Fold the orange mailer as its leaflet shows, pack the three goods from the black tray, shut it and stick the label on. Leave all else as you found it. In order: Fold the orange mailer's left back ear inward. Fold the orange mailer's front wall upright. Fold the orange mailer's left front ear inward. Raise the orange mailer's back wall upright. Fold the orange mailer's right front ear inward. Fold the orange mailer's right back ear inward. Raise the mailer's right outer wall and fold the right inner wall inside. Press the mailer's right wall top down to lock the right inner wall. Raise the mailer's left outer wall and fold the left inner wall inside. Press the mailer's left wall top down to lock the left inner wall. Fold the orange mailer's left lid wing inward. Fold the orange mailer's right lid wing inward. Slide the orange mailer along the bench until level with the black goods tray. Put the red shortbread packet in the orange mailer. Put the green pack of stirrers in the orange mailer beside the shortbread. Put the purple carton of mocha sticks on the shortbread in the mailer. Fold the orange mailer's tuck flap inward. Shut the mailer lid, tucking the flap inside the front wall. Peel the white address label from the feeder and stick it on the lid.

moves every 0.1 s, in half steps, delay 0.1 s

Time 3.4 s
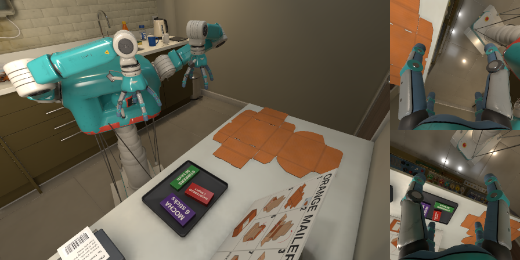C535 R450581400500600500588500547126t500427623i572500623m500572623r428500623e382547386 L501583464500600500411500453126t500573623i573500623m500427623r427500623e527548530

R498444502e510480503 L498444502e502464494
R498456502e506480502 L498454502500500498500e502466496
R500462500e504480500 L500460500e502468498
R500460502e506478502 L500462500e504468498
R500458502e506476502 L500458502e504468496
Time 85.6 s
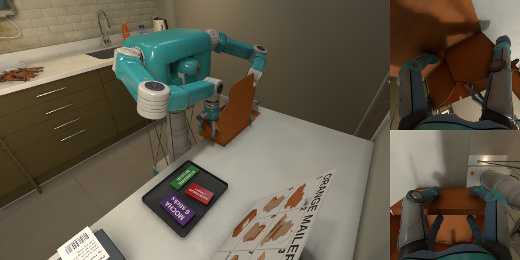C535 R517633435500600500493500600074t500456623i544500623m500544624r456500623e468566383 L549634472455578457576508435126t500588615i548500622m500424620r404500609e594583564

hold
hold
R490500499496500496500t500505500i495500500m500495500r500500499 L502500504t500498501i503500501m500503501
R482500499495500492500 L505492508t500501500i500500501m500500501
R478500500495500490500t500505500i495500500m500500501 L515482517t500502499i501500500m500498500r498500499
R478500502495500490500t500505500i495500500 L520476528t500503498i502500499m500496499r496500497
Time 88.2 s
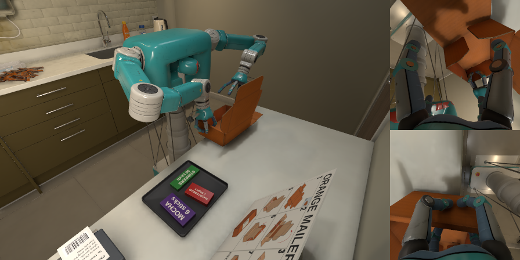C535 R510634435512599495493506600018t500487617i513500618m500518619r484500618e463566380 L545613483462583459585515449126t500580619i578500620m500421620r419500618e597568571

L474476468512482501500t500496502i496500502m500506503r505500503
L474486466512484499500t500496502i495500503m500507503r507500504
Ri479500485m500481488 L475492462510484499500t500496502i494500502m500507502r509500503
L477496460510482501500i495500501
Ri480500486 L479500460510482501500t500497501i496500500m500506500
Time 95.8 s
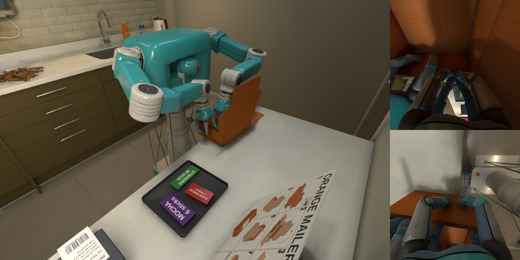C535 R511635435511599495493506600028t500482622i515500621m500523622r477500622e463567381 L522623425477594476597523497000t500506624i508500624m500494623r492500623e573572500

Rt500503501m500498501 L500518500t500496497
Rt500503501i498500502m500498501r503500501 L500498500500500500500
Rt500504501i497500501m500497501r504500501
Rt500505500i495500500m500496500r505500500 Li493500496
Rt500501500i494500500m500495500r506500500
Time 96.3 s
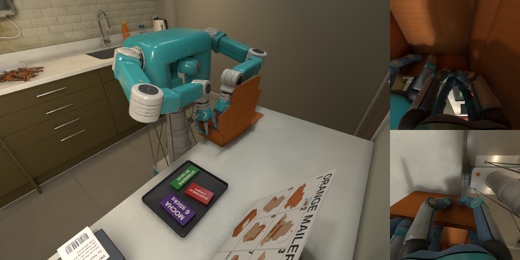C535 R511635435511599495493506600020t500486624i513500623m500520623r481500623e463567381 L522623425477594476597523497000t500506623i508500624m500494623r492500623e574572500

Ri494500500m500499500r506500500 Lm500505497
Ri499500500r505500500
Rt500504499i496500498m500496499r503500499 L498512502
Rt500507497i492500495m500492497r506500496 L500528502502500498500
Rt500506497 L500534504r505500498
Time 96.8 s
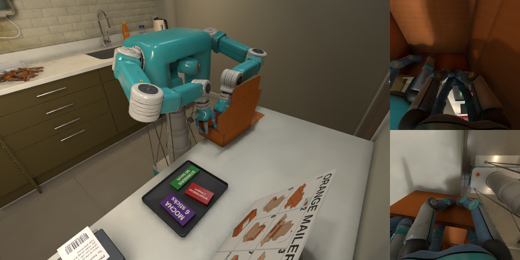C535 R510635435511599494493506600017t500487624i511500624m500518623r485500623e463567381 L522623425477594475597523497000t500506623i508500624m500495622r492500622e573572500

Rt500504498i493500497m500495498r504500498 L500536504
Rr504500498 Lr504500498
hold
L500526504m500504499
L500516504
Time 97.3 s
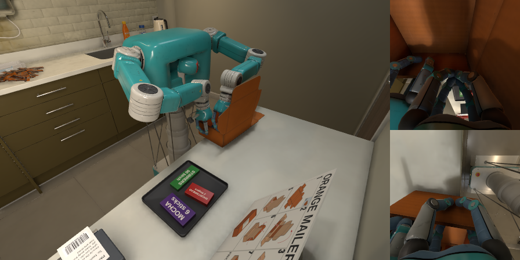C535 R510635435511599494493506600017t500487623i510500624m500517623r485500623e463567381 L522624425477594475597523497000t500506623i508500624m500495621r491500621e574573500

L500504504
L500490504
L504476506502500500500r505500499
L507464511i494500496
L519466519r505500498
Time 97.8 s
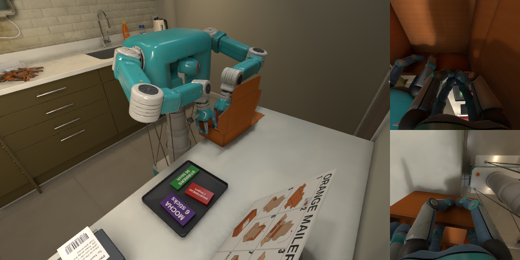C535 R511635435511599495493506600017t500488623i510500624m500518623r485500623e463567381 L523620427477595477597523497000t500506623i508500624m500494622r491500623e575570500

L528474530
L529482540
L525486544
L514492533
hold
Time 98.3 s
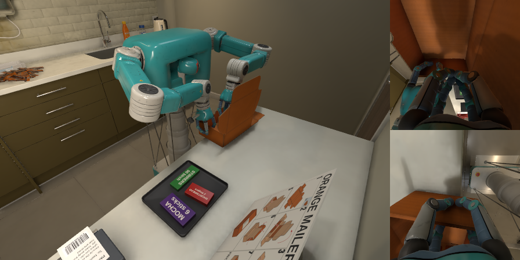C535 R511635435511599495493506600017t500488623i510500624m500518623r485500623e463567381 L530615436477595477597523498000t500506623i508500623m500494622r491500623e582568509

hold
hold
L500496502
hold
Li494500497
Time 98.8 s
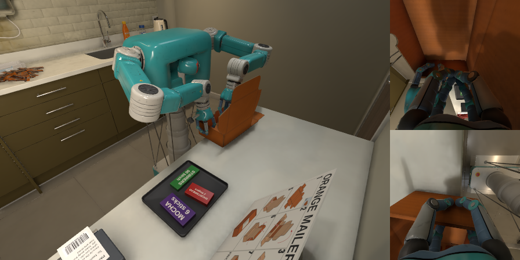C535 R510635435511599495493506600017t500488623i510500624m500518623r485500623e463567381 L530615436477595477597523498000t500506623i508500623m500494622r491500623e583568509

R498496502
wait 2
R500494500t500503499i494500497 L504490526
R502490498t500501499i497500498m500498499r502500499 L510482555t500510503i507500503m500491503r492500503
R504486498t500499500i501500500m500501500r499500500 L518476580500502500500t500546506i547500506m500451507r453500506
R506484496t500498500i502500500m500502500r498500500 L523474590502506498500t500578493i576500493m500421494r424500493
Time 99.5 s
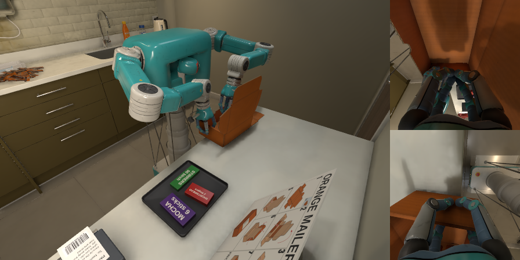C535 R511633434511599495493506600018t500487623i511500624m500518623r484500623e463566380 L532612446477595477597523497027t500521627i521500628m500481627r479500628e588567517

R507476492t500497500i503500500m500503500r497500500 L528476586504512494500t500574481i577500480m500422481r428500484
R507468490t500496500i504500500m500504500r496500500 L528480578505518492500t500543481m500450477r452500478
R507460492t500490500i513500500m500509500r491500500 L531484572505522492500t500520486m500478484
R509454493t500483500i520500500m500516500r483500500 L535486571507524492500t500507494
R502452498t500478500i525500500m500522500r477500500 L541488569507522490500i503500498m500497498r495500496
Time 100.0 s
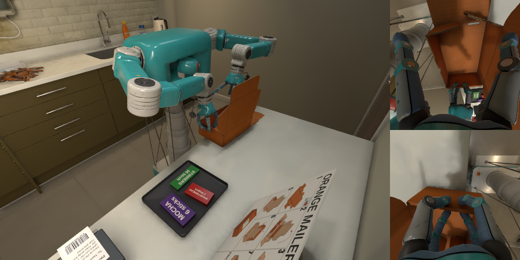C535 R513625432511599495493506600039t500475623i523500624m500528623r475500623e462560380 L541608468480597484597517481126t500596608i595500610m500405609r408500612e596563534

R498452504t500475500i527500500m500526500r473500500 L543492567505522490500
R503458512502502502500m500517500r483500500 L547496566507524490500t500499500
R517468519502504506500m500507499 L552500562507522490500
R534480533503506508500i505500499 L556504556507522492500
R547494544505506508500 L560508551505522492500t500499500m500501500r500500499
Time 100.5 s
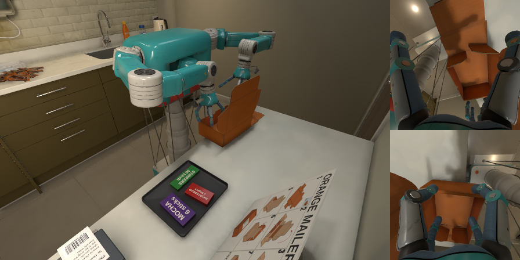C535 R517615436508600496496504600085t500451623i549500624m500549623r451500623e468555382 L555608485486599492592510462126t500595608i596500609m500404608r404500609e599559552

R545520543505508508500 L565514541505522490500r501500499
R535544537503508508500 L568520529507522490500i499500500
R522562524504506506500 L571526517507522490500r499500498
R513570513 L572530505505524490500
R506566506500502502500 L567536495505524490500i501500499
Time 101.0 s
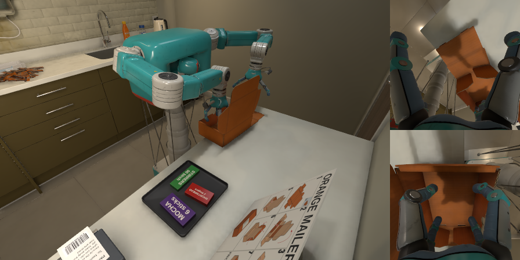C535 R526628444501600499501501600085t500451623i550500623m500549623r451500623e479564390 L574615492494600499582504444126t500595608i594500609m500405609r408500612e599559562

R502558504 L561542487505522490500
R500550502 L555550482505522490500
R498542502 L548556479505522490500
R498530500 L532560476505522490500
R500520500500500498500 L518558475505520490500
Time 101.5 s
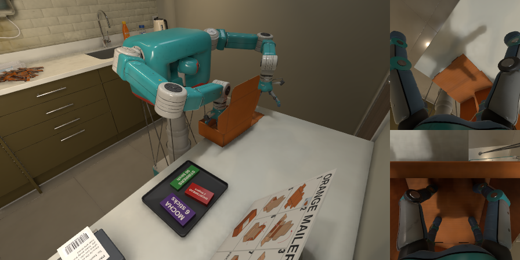C535 R526641445500600499501501600085t500451623i550500623m500549623r451500623e479572392 L588630487502600504569501428126t500595608i595500609m500405609r408500612e598566556

R498514500 L505544480503514492500
R498512500500500500500 L499528488502510496500e498510480
Ri499500501 L498512496
Ri498500501r498500500 L500502498
Rm500501501
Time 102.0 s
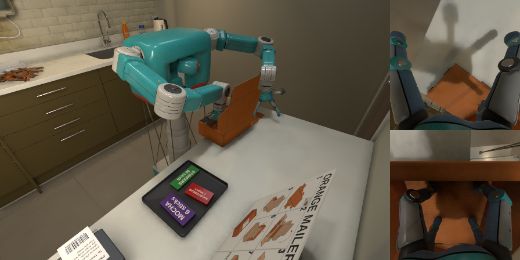C535 R526641445501600500501500600086t500451623i551500622m500549623r451500623e479572392 L589637484506600506563500422126t500595608i595500609m500405609r408500612e598569551

hold
L496498500
Ri497500502r497500501 L474502502500494498500
L448506504500486498500
L430510497498478502500
Rm500501501 L427512487496472504500
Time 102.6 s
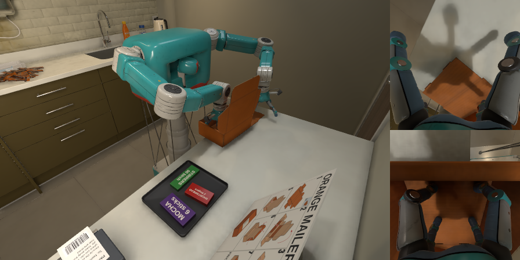C535 R526641445500600500501500600086t500450623i551500623m500549623r451500623e479572392 L581638484507600506568500427126t500595608i595500609m500405609r408500612e597572549

Ri497500501r496500500 L436510473494470504500r496500496
Ri496500501 L449510462492470505500r496500495
L465510457492472505500r495500494
L481508460494478506500r495500492
L494502469496488504500r495500491
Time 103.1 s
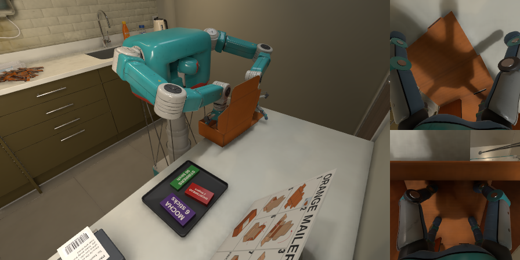C535 R526641445500600500501500600085t500450623i551500623m500549623r450500623e479572392 L567641475501600501585500448126t500595608i595500609m500405609r408500612e594579541

Rr497500500 L501500480496494502500r494500490
Ri495500501 L503498490498496500500r493500488
Rm500502500 L502498500500500500500r492500487
L502494520504510498500r492500486
L507490541506518496500r492500486
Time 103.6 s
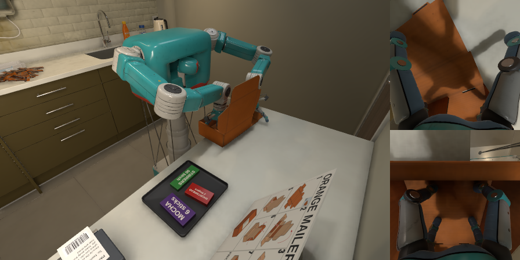C535 R526641445500600500501500600085t500450623i551500623m500549623r450500623e479572392 L567642472500600499587500451126t500595608i595500609m500405609r402500606e594579540

L528486550508526495500r495500488
L552482550509534493500r497500490
Ri494500501r498500500 L572482535506536494500r500500496
L575482522504530498500r506500505
L541468517500508502500r508500507
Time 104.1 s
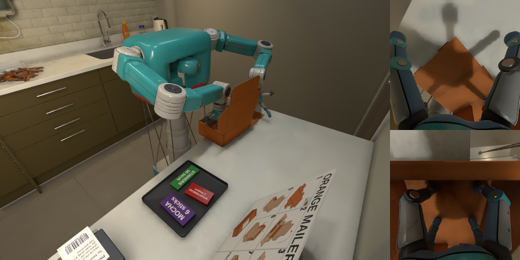C535 R526641445500600500501500600086t500450623i551500623m500549623r450500623e479572392 L579638484506600505570499429126t500594608i595500609m500405609r397500601e597571551

L499450518494484506500r506500505
L481440517489474507500r502500501
Rr499500501 L481440515487472507500
Ri493500501 L483440509489470507500r498500497e504468530
L486440501489472509500
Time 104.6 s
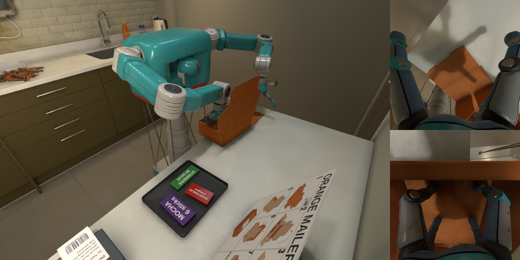C535 R526641445500600500501500600086t500451623i551500623m500549623r450500623e479572392 L579625488500600497581498441126t500595607i595500609m500405609r408500612e598564560

Rm500503500 L488444495489476509500
L495454492491478507500
L515474491496486504500
Rr500500499 L533490490
Rr501500500 L537498485
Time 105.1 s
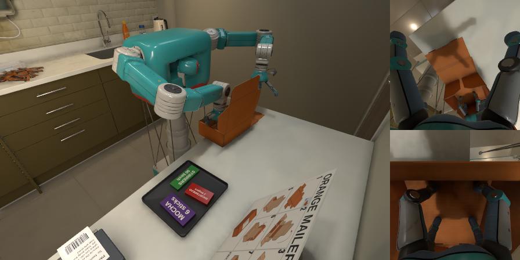C535 R526641445500600500501500600086t500451623i550500623m500550623r449500623e479572392 L579614486496599490590500457126t500595607i595500609m500405609r408500612e599560562

L534500478
L526500478r496500495
Ri493500501m500501501 L519500481r496500495
L511500489r496500493
L502498496r495500492
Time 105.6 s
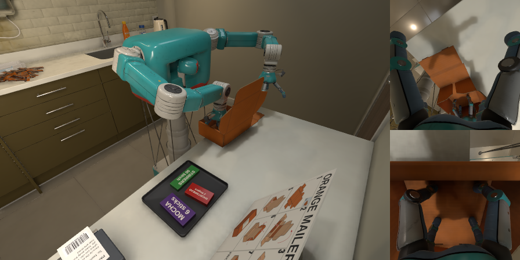C535 R526641445500600500501500600086t500451623i550500623m500550623r449500623e479572392 L587614481496599490590500456126t500595607i595500609m500405609r408500612e599561558

L489498511r495500491
Ri492500500r502500500 L478496522r494500489
L466496526r493500488
L458496523r498500496
Rr503500501 L471498514r501500500
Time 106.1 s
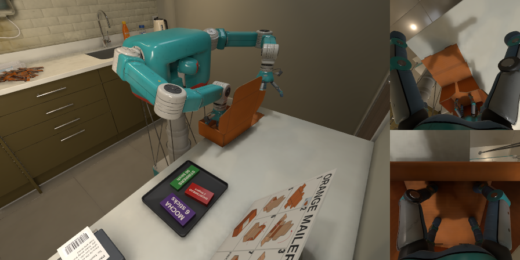C535 R526641445500600500501500600086t500451623i550500623m500550623r449500623e479572392 L581614485496599490590499457126t500595607i595500609m500405609r402500607e599560562

Lr502500501
hold
Lr499500498
Rm500501500 Lr498500497
Ri491500501m500501500r503500500
Rm500500501r504500500 Lr497500496
Rm500500501 L502500498
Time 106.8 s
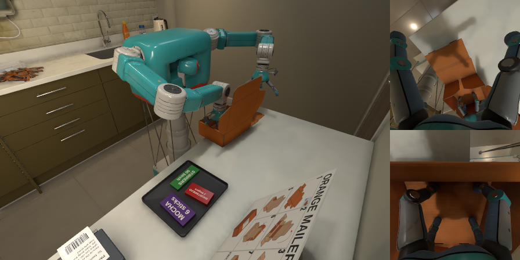C535 R526641445501600500501500600086t500451623i550500623m500550623r449500623e479572392 L579614486496599490590500457126t500595607i595500609m500405609r408500612e599560562

Rm500500501
Rm500499500 L500498500
hold
hold
R498508500 L498502504498498502500t500491507i492500505m500509506r494500494
R498504500 L493506510496494506500t500488510i488500508m500513509r498500497
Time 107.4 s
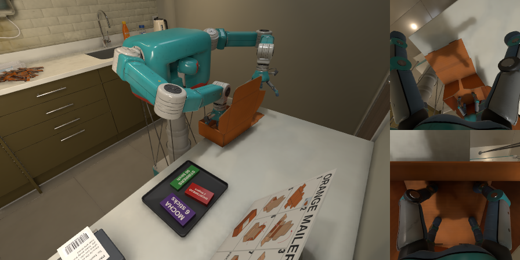C535 R526641445500600500501500600086t500451623i550500623m500550623r450500623e479572392 L579614486495599490590500457126t500593609i594500610m500407610r408500612e598560563

R496504502498498498500 L488512521493488510500t500489509i488500508m500512508r499500498
R494504504498496498500r504500500 L484518529489484513500t500489508i489500507m500510507r499500498
R492504505500492498500 L479522535487480515500t500488507i488500508m500513507r498500497
R489504507500490498500r501500500 L479522537487480515500t500488505i488500506m500513506r488500489
R489504509500490500500 L477522536487480515500t500490502i488500504m500513503r486500486
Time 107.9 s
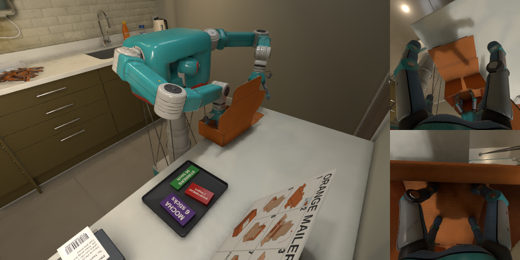C535 R525641445500600500496500600086t500450623i545500623m500549623r453500623e479572392 L574619494486597479595508471126t500573623i576500622m500426622r408500612e596563576

R489504509500492500500i498500500 L475524536487480517500i488500501m500510501
R487504509500492498500r499500500 L477524536487480517500t500498500i487500500m500512500r493500492
R485504509500490498500i502500500m500501500r499500500 L475522536487480517500i488500500m500512500
R487504507500492500500i504500501r499500500e500498500 L475520536487478517500t500499500i488500500m500512500
Ri506500501r499500500e504494502 L475520538487480517500t500495500i488500500m500512500
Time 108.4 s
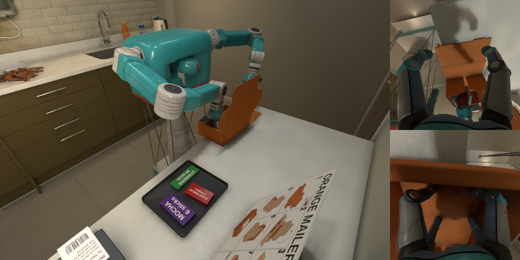C535 R523641447501600500488500599085t500450623i542500623m500549623r452500623e479572392 L567626503476590463597521489109t500567623i556500623m500445623r398500603e589562593

R494508502498498500500i507500501m500502500r498500501 L473520538487480515500t500490500i488500500m500512500
R494512502i509500501 L473520536487480515500t500490500i495500500m500505500
Ri510500501 L473520536487480517500t500493500i495500500m500505500
Ri512500501 L473520536487480517500t500496500
Ri513500501m500503500r497500501 L471520536487480517500t500497500m500502500
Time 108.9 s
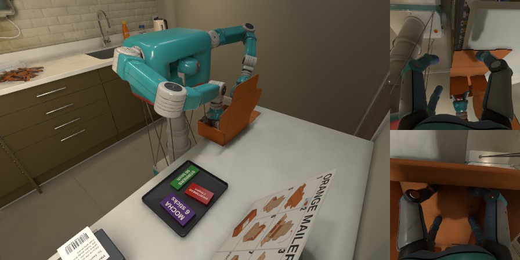C535 R523641447501600500488501599085t500450623i543500623m500549623r452500623e479571392 L560631512472580447593536504087t500555623i545500623m500455623r398500603e581556606

R494514502i514500500r496500500 L471520536489480515500t500496500
Ri516500500 L469518536489480515500t500496500
Ri517500500r495500500 L469518536487482517500t500496500
Ri515500500 L469518538489484513500t500497500
Ri514500500m500503500 L469518538491488509500t500497500
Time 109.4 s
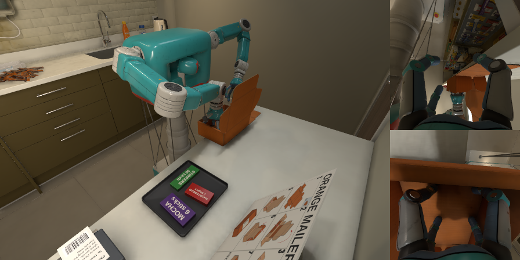C535 R523641447501600500488501599085t500450623i549500623m500549623r452500623e479571392 L552636522472569433585550515080t500550623i544500623m500456623r398500602e575552612

Rr494500501 L474512530496494506500
L482508521t500498500
Rm500504500 L489504511
Ri507500500r493500500 Lt500499500
Ri506500500 L500498500t500507500i495500499m500505499r500500501
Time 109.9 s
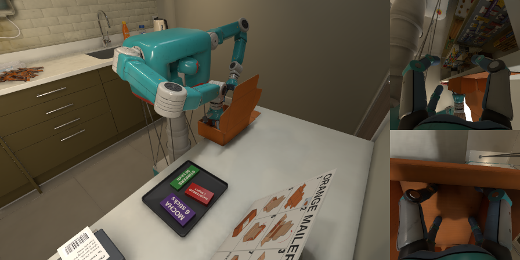C535 R523641447501600500488501599085t500450623i554500623m500549623r452500623e479571392 L548639527472567431584552517078t500547623i544500623m500456623r398500602e573551614

Ri505500500r492500500 Lt500497500i480500496m500520496r509500509
Lt500502499i501500500m500499500r504500504
Ri504500501 Lt500496500i506500501m500494501r511500508
Ri503500501r491500501 Lt500498500r507500504
Ri502500501m500505501 Lt500497500r506500503
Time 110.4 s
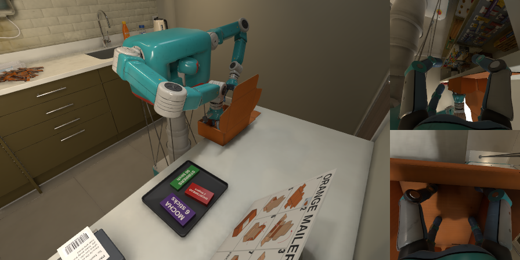C535 R523641447501600499488501599085t500450623i554500623m500549623r452500623e479571392 L548639527472567431584552517075t500547623i542500623m500458623r409500612e573551614

Rm500505500r491500500 Lt500497500r509500505
Ri501500501r491500500 Lt500503500r511500507
R494514502i500500501 Lr512500508
Lt500498500r511500507
Ri499500500 Lr511500505
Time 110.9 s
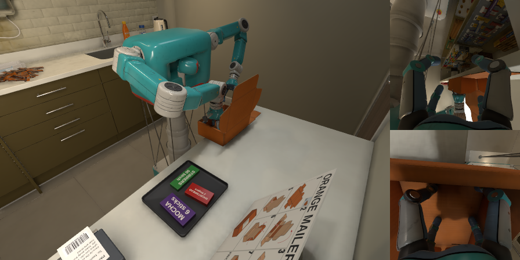C535 R523641447501600499488501599085t500451623i553500623m500549623r450500623e479571392 L548639527472567431584552517077t500547623i543500623m500457623r422500620e573552614

Ri498500500 Lr512500503
Ri497500500 Lt500503500r510500501
Lt500503500r513500500
Ri496500501m500505500 Lr512500500
Rt500501500i495500501m500498500r501500500 Lt500499500r512500500
